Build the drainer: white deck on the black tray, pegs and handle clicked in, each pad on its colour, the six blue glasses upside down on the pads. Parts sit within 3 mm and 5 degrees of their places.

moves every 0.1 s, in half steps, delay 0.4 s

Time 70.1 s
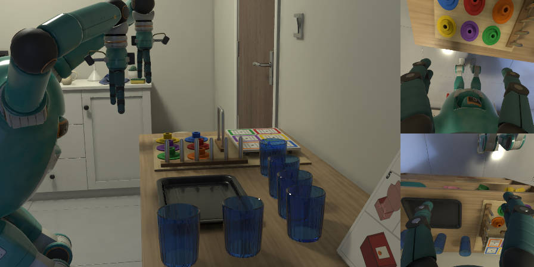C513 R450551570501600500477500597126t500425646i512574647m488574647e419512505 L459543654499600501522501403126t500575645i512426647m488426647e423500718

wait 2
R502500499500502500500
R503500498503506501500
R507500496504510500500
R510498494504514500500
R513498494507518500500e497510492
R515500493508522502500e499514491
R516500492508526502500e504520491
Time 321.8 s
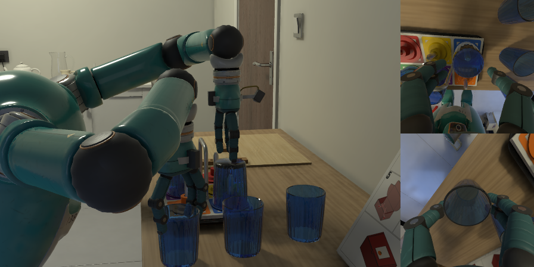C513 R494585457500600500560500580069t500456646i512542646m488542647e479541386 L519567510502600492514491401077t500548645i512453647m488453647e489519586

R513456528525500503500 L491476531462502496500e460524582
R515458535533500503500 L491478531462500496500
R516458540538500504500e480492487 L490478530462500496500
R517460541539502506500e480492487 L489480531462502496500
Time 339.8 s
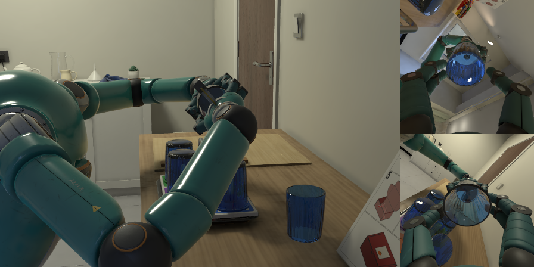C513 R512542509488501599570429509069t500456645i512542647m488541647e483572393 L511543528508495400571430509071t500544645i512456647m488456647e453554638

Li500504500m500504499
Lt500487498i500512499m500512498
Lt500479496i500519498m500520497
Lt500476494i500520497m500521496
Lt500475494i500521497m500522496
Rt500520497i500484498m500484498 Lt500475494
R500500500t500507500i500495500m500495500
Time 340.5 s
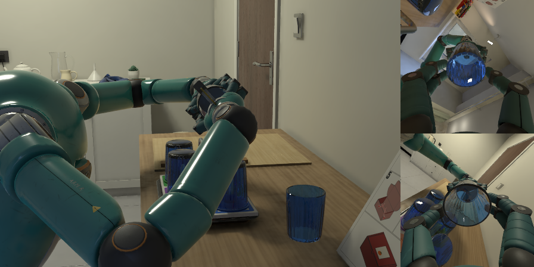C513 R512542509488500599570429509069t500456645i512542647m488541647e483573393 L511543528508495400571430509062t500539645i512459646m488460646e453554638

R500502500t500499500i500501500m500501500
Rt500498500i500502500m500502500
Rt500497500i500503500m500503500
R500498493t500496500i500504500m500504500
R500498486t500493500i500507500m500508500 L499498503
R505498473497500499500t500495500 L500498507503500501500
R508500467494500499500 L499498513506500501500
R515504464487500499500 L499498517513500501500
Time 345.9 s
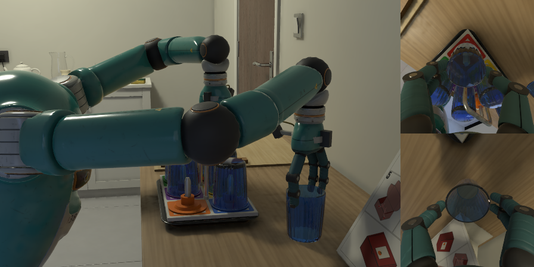C513 R557583482500600500560500580078t500453646i512548647m488548647e508541428 L514576556500600500580500440062t500539645i512459646m488460646e472523619

Rt500503500i500495500m500501500 L499474498499500498500t500503500i500496500m500496500
Ri500497500m500497500 L499464498496498498500t500506500i500496500m500495500
Rt500512499i500490499m500489500 L499460498490494499500t500504500i500499500m500497500
R500498500t500522497i500483498m500481498 L498462497483492499500t500504500i500498500m500497500
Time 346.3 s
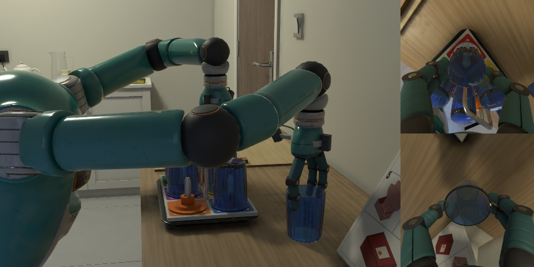C513 R557584482500600500560500580073t500454646i512544647m488544647e508541428 L514576556500600500580500440067t500542645i512457647m488458647e472522619

R500492500t500525496i500480497m500481498 L496466493474488500500t500503500i500498500m500497500
R500482500t500526495i500479497m500479497 L495472492468486499500t500503500e467500530
R497470502504500500500t500526495 L495474492466484498500
R490460504510500501500i500479497m500479497 L495476492465484501500
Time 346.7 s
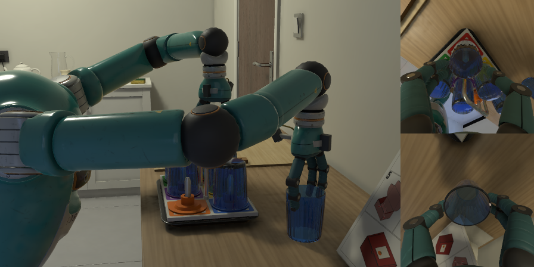C513 R557584482500600500560500580070t500455646i512542647m488543647e508541428 L514569556501600495582496443075t500547645i512454647m488454647e470521620

R482450509518500503500 L494478490463484502500
R474446514527500505500e489486471 L495478489463484502500
R468446518533500503500e485488462 L496478490464486504500
R464444518538500504500 L495478489464486506500
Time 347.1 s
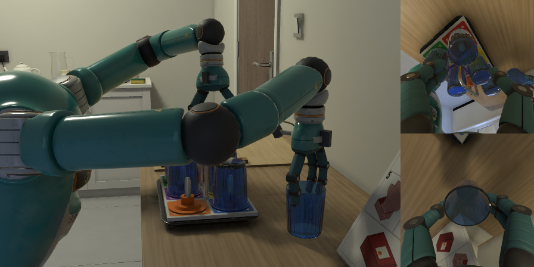C513 R556580483500600502560498580069t500456645i512542647m488543647e507539427 L513562553504596472587483454080t500549645i512452647m488452647e463522627

R462446519539500506500 L495480489464486506500
R462446519539500506500 L495482492464486506500
R463448521539502506500 L495482492464488506500
R462450519538502504500 L495482489462490507500
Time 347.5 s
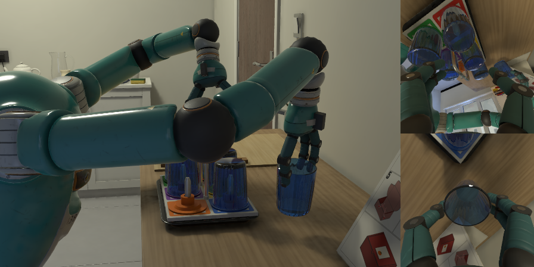C513 R550569486498597522560484578069t500456645i512542647m488543647e504537419 L512557550506585448592475470080t500550645i512452647m488452647e456525633

R462458519538500504500 L495482489463490509500
R463464521539500506500 L495482489464490511500
R463472521541500505500 L495482489464492511500
R462480519541500505500 L495484489463492509500
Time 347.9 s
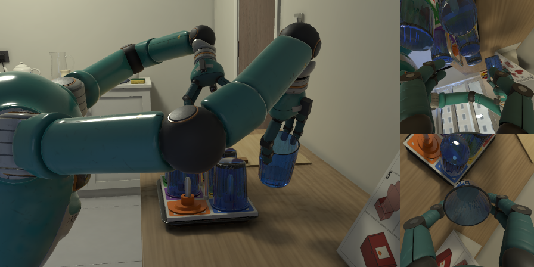C513 R542557491494587549562464570069t500456645i512542647m488543647e500540410 L511553548509569428596474487081t500550645i512452647m488452647e449528637

R462484519539500506500e470530460 L495484489461492510500e479506508
R462486522539500506500 L494484487463494512500e484508508
R462486522539500506500 L496486486463496512500
R463488521539500506500 L497488488464496513500
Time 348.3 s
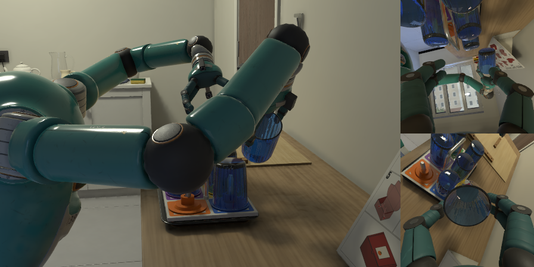C513 R534550496492569572563448557069t500456645i512542647m488542646e495546402 L510548545510548413598480500081t500550645i512452647m488452647e444531640

R463486521540500503500 L495486489465498512500
R462488522540500503500 L494486487469498510500
R463488523539500506500 L495490489474500507500
R464488522536500505500 L498494494481500507500
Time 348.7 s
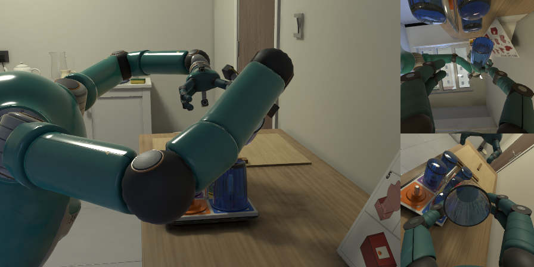C513 R526547501489545589566436540069t500456645i512542647m488542646e489553395 L510545542512523403599490509081t500550645i512452647m488452647e441534642

R470488519533500503500 L501496497489500505500
R476492515528500503500
R485496510518500503500
R492496505508500502500
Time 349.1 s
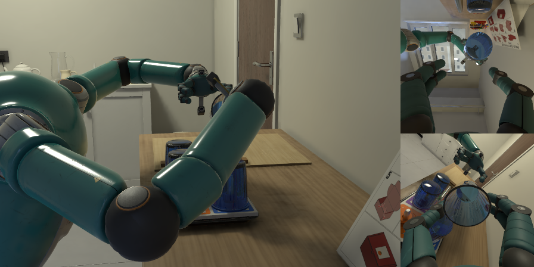C513 R517544506488518598568430521069t500456645i512542647m488542646e485565392 L509542539512503401599499512081t500550645i512452647m488452647e441538642

R495496503e500500500
R498498501503498501500e500498500
R500500500
hold
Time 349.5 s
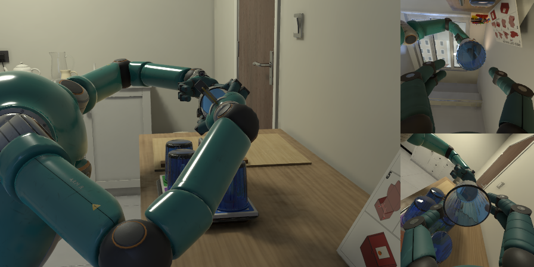C513 R513542509488501599570429509069t500456645i512541647m488542646e483572393 L509541539512500401599501512081t500550645i512452647m488452647e442539642

hold
hold
L502502496
L506504491497502499500
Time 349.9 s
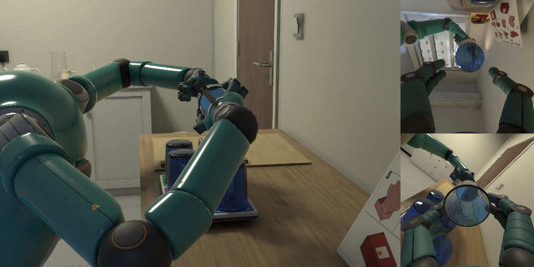C513 R513541509488500599570429509069t500456645i512541647m488542646e483572393 L509541539512500401599501512081t500550645i512452647m488452647e442539642

L511506484497506499500
L513508475497506499500
L512506466497504499500
L509502461497502499500t500495500i500504500m500504500
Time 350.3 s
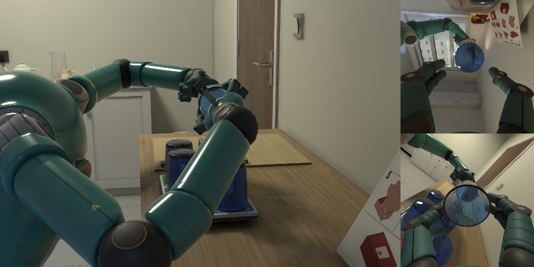C513 R513542509487500599570429509069t500456645i512541647m488542646e483572393 L509542538511500401599501511081t500550645i512452647m488452647e443540642

L506500465t500494500i500505500m500505500
L503500475i500505500m500505500
L500500488i500505500m500505500
Lt500498500i500499500m500505500
